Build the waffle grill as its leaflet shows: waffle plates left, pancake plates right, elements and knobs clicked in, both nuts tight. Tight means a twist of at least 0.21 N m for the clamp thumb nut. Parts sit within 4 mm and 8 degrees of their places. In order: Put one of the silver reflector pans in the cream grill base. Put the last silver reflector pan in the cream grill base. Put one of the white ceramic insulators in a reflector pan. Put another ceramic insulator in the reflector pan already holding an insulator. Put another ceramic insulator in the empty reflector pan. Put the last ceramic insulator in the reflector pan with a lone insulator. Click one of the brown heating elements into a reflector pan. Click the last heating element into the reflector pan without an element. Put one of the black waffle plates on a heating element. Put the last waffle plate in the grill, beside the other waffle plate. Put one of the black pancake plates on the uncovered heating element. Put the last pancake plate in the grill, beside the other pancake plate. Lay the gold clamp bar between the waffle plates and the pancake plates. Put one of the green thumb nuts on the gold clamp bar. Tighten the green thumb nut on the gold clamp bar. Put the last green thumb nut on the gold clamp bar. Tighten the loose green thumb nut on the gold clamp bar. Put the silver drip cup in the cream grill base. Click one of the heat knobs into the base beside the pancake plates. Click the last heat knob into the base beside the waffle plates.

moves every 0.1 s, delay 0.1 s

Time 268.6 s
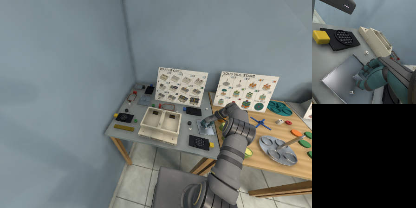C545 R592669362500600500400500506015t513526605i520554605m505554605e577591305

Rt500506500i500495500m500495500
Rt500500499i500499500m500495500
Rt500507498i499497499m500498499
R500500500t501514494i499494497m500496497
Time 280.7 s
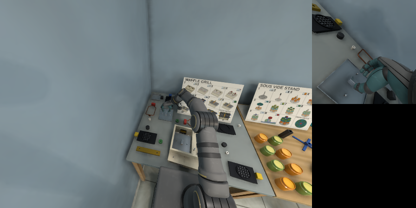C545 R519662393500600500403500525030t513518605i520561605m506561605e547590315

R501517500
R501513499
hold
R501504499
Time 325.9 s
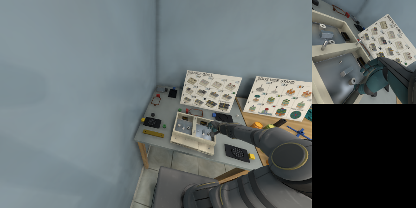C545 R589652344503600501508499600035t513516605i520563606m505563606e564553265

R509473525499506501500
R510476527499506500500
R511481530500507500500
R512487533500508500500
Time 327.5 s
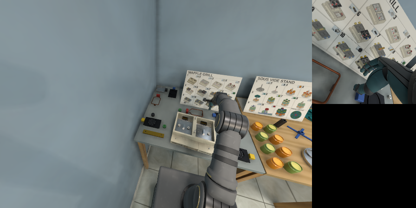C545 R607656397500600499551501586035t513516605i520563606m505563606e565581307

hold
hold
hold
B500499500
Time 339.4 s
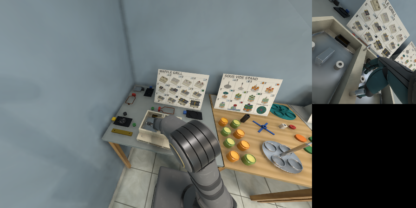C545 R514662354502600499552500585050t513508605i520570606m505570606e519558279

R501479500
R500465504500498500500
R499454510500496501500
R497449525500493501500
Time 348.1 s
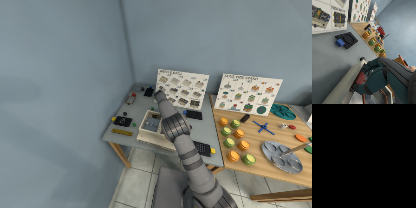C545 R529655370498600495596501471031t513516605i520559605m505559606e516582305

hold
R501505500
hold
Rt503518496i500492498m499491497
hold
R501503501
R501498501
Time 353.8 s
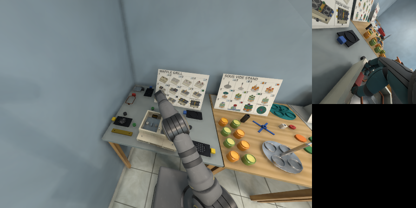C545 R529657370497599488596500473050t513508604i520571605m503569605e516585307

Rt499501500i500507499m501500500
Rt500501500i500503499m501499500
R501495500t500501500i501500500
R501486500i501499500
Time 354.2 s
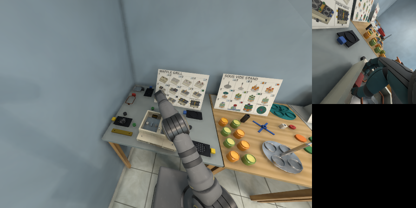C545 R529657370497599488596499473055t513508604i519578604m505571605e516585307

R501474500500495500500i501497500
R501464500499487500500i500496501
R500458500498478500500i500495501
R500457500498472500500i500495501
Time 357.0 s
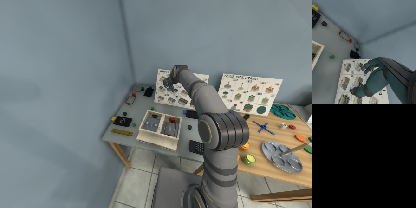C545 R521606394526595518442500582050t513508604i520571606m506571605e538558288

R489523522502466499500
R488526520503467499500
R486530516503468499500
R486533512503470499500
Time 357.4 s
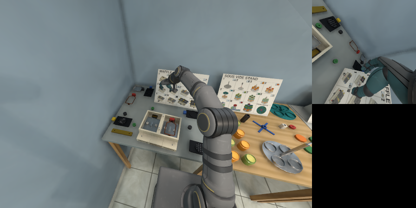C545 R516614402518594530414500552050t513508604i520571606m506571605e544566300

R489528508502476499500
R493517504
hold
hold
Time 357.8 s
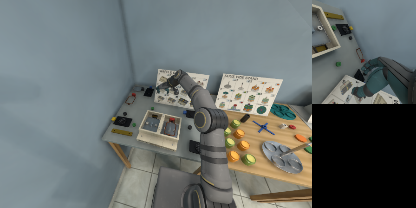C545 R511624406509593536403500523050t513508604i520571606m506571605e546576308

hold
hold
R501501500
R501506500e501507500
R501514499e501514500
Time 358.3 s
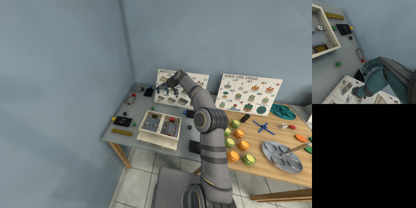C545 R511624406509593536403500523050t513508604i520571606m506571605e546576308

R501522499e501522500
R501528499e500525500
R501530500e500527500
R501530500e500527501
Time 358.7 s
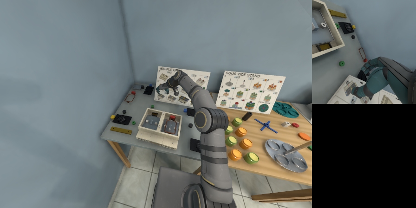C545 R511625406509593536403500524050t513508604i520571606m506571605e546575308

R501527500e500526500
R501525500e500526500
R501525500e500526500
R500524500e500526500
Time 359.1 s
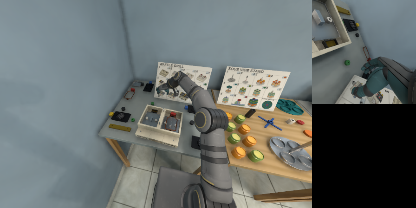C545 R511626406509593536403500524050t513508604i520571606m506571605e546575308

R500525500e500525500
R501523500e500524500
R501523499e500524500
R501521499e500525500
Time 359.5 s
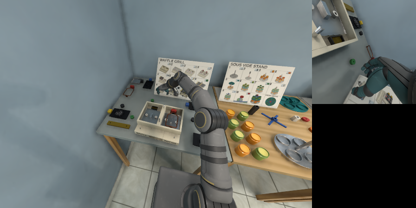C545 R511626406509593536403500524050t513508604i520571606m506571605e546576308

R501517499e499524499
R501510500
hold
hold
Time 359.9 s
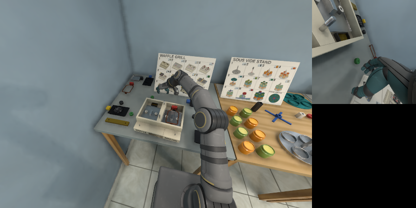C545 R511623406509593536403500524050t513508604i520571606m506571605e546576308

R501500500
hold
hold
B500502500
B502508500
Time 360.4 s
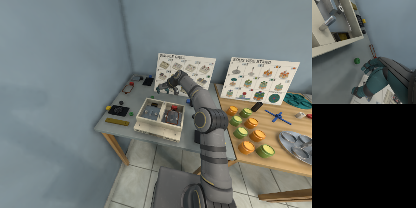C545 R511624406509593536403500524050t513508604i520571606m506571605e546576308

B504519500
B506532500
B508543500
B511552500
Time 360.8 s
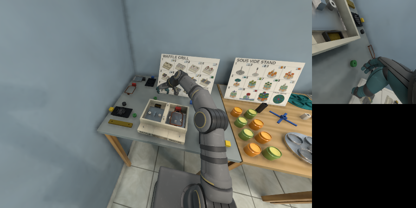C545 R511624406509593536403500523050t513508604i520571606m506571605e545577308

B512560500
B513566500
B514569500
B514570500
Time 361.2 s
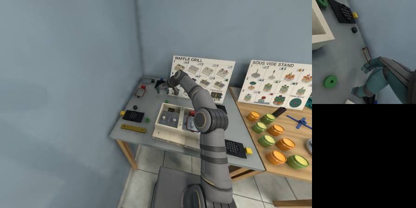C545 R511624406509593536403500524050t513508604i520571606m506571605e549576307

B514568500
B513564500
B512558500
B510551500
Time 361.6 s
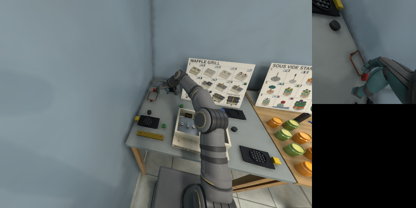C545 R512624406509593536403500524050t513508604i520571606m506571605e549576307

B508542501
B506530501
B503518500
R502499499 B504507500
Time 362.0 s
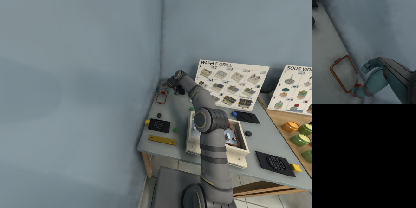C545 R512624406509593536403501524050t513508604i520571606m506571605e548576307

B514501500
B529499500
B539499500
B538500500
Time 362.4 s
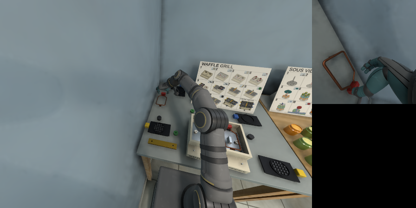C544 R511624406509593537403500524050t513508604i520571606m506571605e546576307

B526500500
hold
hold
hold
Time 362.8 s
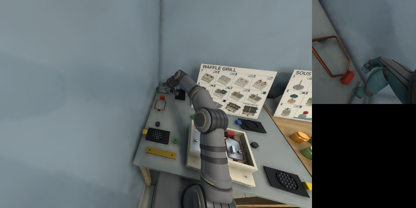C545 R511624405509593536403500524050t513508604i520571606m506571605e546576308

hold
hold
hold
R500510500
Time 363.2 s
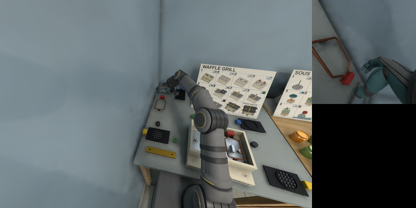C545 R511624406509593536403500524050t513508604i520571606m506571605e546576308

R499520500
R499526500
R499522500
R500517500
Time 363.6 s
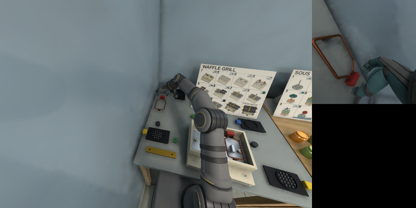C545 R511630406509593536403500524050t513508604i520571606m506571605e546577309

R500513500
R501508500
hold
hold
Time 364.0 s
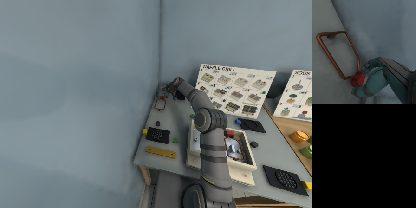C545 R511635406509593536403500524050t513508604i520571606m506571605e547578309

hold
Rt500505500i500495500m500495500
hold
Rt500505500i500495500m500495500
Rt500504500i500495500m500495500
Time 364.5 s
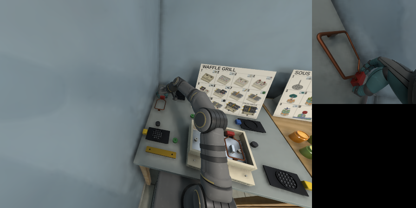C545 R511635406509593536403500524044t513511604i520567606m506568605e547578310

Rt500504500i500494500m500495500
Rt500504500i500494500m500495500
Rt500504500i500494500m500495500
Rt500499500i500499500m500495500
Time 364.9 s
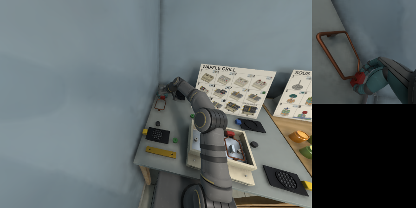C545 R511635406509593536403500524034t513515605i520561606m505561605e547578310

Rt500506499i499496499m500498499
Rt501513497i499494498m500497498
Rt501519496i499492498m500495498
Rt501517496m500494498
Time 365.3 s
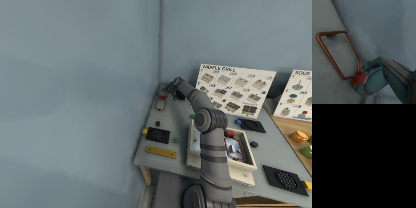C545 R511635406509593536403500524032t513515604i520560605m506560605e547578309

Ri499490498m499492498
hold
R501493499
R502483498
R509471494
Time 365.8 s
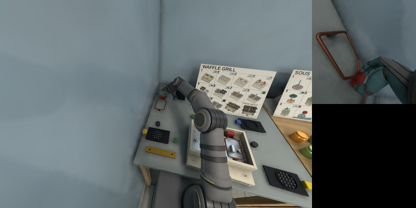C545 R511635406509593536403500524031t513516604i520560605m505560605e547578309

R521464486498501501500
R536460476497502501500
R547459468496503501500
R552461465496503501500
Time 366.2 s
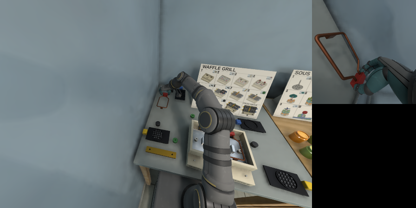C545 R517624402509593535403500525031t513516604i520560605m505560605e550572305

R552463464496502501500
R548468468496502501500
R541473472
R529481481
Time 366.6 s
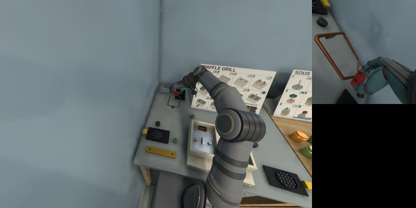C545 R534611390509595531404500527031t513516604i520560605m505560605e556562293

R516489489
hold
hold
hold
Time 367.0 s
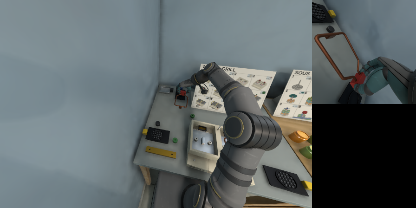C545 R541606385509595530404500528031t513516604i520560605m505560605e557559288

B499500500
B491500500
B476501500
B460502501
R499497496500501500500 B448502501
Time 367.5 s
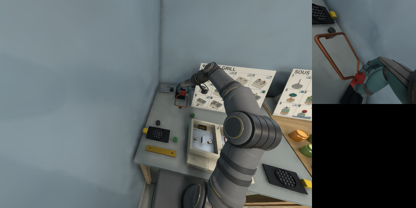C545 R541606384509595529404500528031t513516604i520560605m505560605e557560287

B444502501
B446502501
B455502501
B469502500
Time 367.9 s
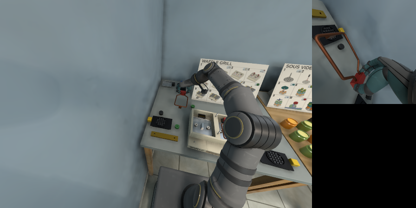C544 R541606385509595530404500529031t513516604i520560605m505560605e557559289

hold
hold
hold
hold
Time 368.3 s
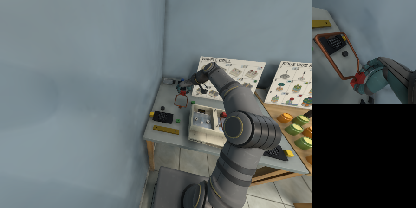C544 R542605385509595530404500529031t513516604i520560605m505560605e557560290

hold
hold
R502498499
R509491494
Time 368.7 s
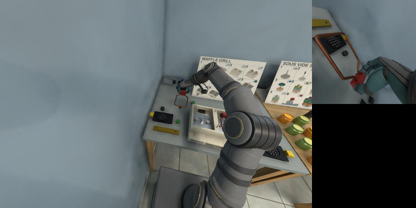C545 R541606385509595529404500529031t513516604i520560605m505560605e557559288

R519484487
R536484476
R549490466
R559499460
